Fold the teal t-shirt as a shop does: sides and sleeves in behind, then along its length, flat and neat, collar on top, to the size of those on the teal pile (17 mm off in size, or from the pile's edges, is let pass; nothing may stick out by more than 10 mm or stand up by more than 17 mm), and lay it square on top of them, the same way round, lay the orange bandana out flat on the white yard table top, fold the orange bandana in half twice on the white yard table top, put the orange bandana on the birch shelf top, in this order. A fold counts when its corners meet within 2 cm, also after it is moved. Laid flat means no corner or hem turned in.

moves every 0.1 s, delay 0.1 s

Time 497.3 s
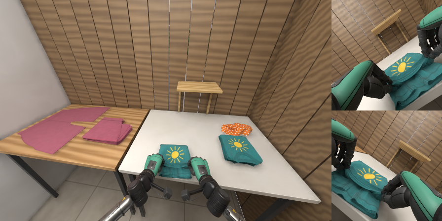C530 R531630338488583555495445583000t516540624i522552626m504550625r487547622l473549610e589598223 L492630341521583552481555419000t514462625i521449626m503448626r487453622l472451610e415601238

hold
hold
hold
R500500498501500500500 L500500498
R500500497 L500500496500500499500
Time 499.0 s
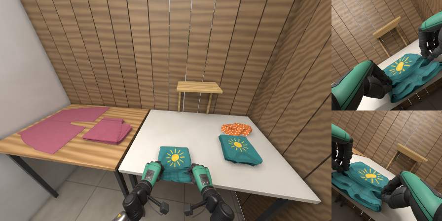C530 R530633331484579560496439579000t516540624i522552626m504550625r487547622l473549610e586600213 L492633334527579556481561423000t514462625i521449626m503448626r487453622l472451610e417601226

hold
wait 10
R500500498501500500500 L500500499501500499500
R500500497502500500500 L499500498502500499500
R499500495503500500500 L499500496503500499500
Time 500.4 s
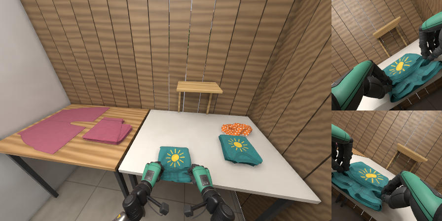C530 R530633331483578560496439579000t516540624i522552626m504550625r487547622l473549610e586600212 L492633334527578556481561423000t514462625i521449626m503448626r487453622l472451610e417601226

R498499493503501500500 L499500495503501500500
R498500492504501500500 L500500494504501499500
R499500492504501500500e488502485 L499500494504501499500
R499501492504501500500e487502485 L499500494504501499500e511500484
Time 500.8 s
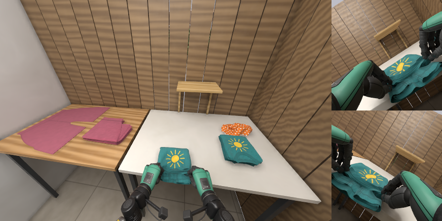C530 R530633329484575564496435576000t516540624i522552626m504550625r487547622l473549610e582601207 L492633332528575559481565426000t514462625i521449626m503448626r487453622l472451610e420602221

R499500492504501500500 L499500495504501500500
R499500494503501500500 L499501496
R499500495 L499500497502500500500
R500500498501501500500
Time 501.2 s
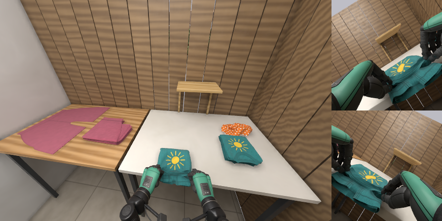C530 R529633326485572567497431573000t516540624i522552626m504550625r487547622l473549610e576602201 L491634330529572563481568430000t514462625i521449626m503448626r487453622l472451610e424602215

R500500499
L500500500
hold
hold
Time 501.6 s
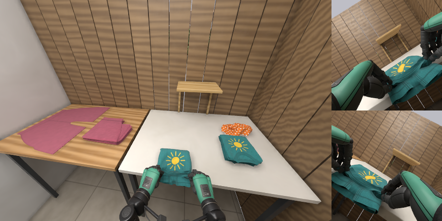C530 R529633325485572568498431572000t516540624i522552626m504550625r487547622l473549610e575602200 L491633330529572563481569430000t514462625i521449626m503448626r487453622l472451610e426602213

hold
R500499501t501518493i498489496m500496498r500501500l499500500 L500499500t503481493i498511496m501506497r500499500l500499500
R499498502500499499500t500504498i499502500m499508501r499513502l496511503 L500498501500501500500t502495498i500498500m501494500r499490502l498490502
R498497502t499480501i500524502m499526502r498531503l496529502 L500497501t501519501i501476502m501474501r498472503l497470502
R498497501t500465501i500537500m500537501r499539500l500537499 L500497501500501501500t501534500i501462500m501464499r499462501l501467501
R498497499500500499500t500465500i500532499m501527499l504527497 L500498500t500534500i500468499r501469498l501472498
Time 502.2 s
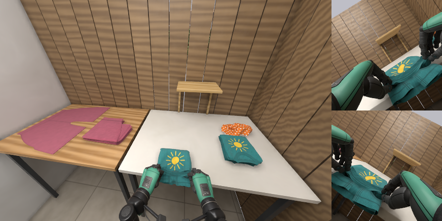C530 R529633326485572568496431572006t515538624i521557627m503560626r486560624l469561612e576602201 L491633330530572563480569431006t515463624i521444627m503440627r486442624l470440612e425602214

R498498497t500479499i499518497m501515498r502514497l503516496 L500498498501501501500i499481497m500485498r502483497l501486497
R498498495500500499500m500507499r502506498l502507498 L499498495t500507499i499493498m500494499r502493498l501490497
R498499493501500499500 L499498493501501501500r501497499
R498499491502500499500 L499498491502500500500m500499500e506498487
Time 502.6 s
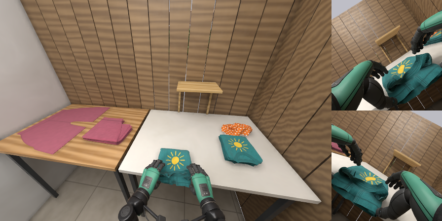C530 R528632325486572568496431572070t515504625i521590625m504588626r487589622l472591609e576602200 L491632329530572563479570431070t515496624i521411625m504411626r487411622l471413610e423601214

R497499489503499499500r500501500 L499500490503500500500e513497482
R497499490503500500500 L498501490503500500500e506497486
R498500491503500500500 L499501491503501500500e493496496
R498503491503500500500 L499502492503501499500e482496505
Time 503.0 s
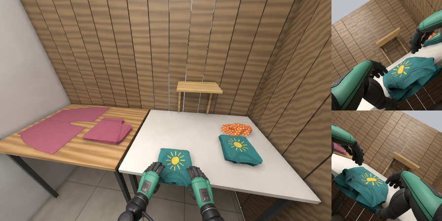C530 R527632321487570571494428570072t515503625i521590625m504591626r488591621l472592608e573601196 L490632326529570566478572434072t515496624i521410625m504410625r488409622l472407608e426600208

R497503492504500499500e499498494 L499502493503501499500e478495510
R497505492503500499500e504498497 L500504493504501499500e478496512
R497505492503500500500e509498501 L500505493504501500500e480496513
R497506493504499500500e513498505 L500506494504500500500
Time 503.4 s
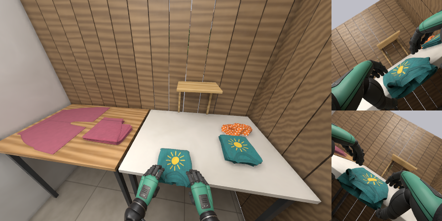C530 R526633317487566574494425566072t515503625i521590625m504591626r488591621l472592608e573600193 L490633323531566568478575437072t515496624i521410625m504410625r488409622l472407608e418598211

R497507494504499500500e512498506 L500507495503500499500
R497508496504500499500e510499507 L500508496503501499500
R497507497503500499500 L500507497503501499500
R498507499503499500500 L500507500504501500500
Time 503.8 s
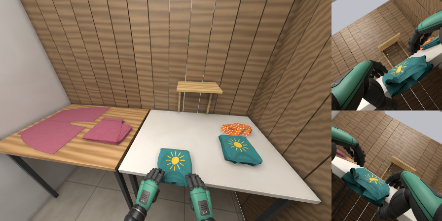C530 R525635315487562577493422562072t515503625i521590625m504591626r488591621l472592608e577600195 L490636321532562571478578441072t515496624i521410625m504410625r488409622l472407608e412597216

R499507501503499500500 L501507501504501500500
R499506504504500500500 L501507503504501500500
R499507505504500499500 L501507504503501499500
R499507506504500499500 L501507505503500499500
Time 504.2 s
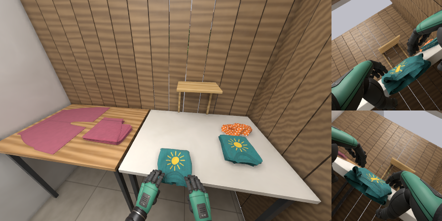C530 R524638316487558580493419558072t515503625i521590625m504591626r488591621l472592608e580600199 L491638321533558574478581446072t515496624i521410625m504410625r488409622l472407608e410597221

R499506506503499499500 L502506506503500500500
R499505505503499500500 L502505505503501500500
R500504504503500500500 L501503504503501499500
R499503502502500500500 L500502502
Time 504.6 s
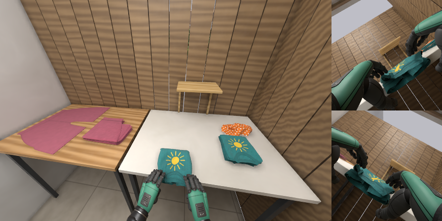C530 R524640318486554583492416554072t515503625i521590625m504591626r488591621l472592608e580601204 L491641323534554577478584450072t515496624i521410625m504410625r488409622l472407608e411598225

L500501501501500500500
hold
hold
hold
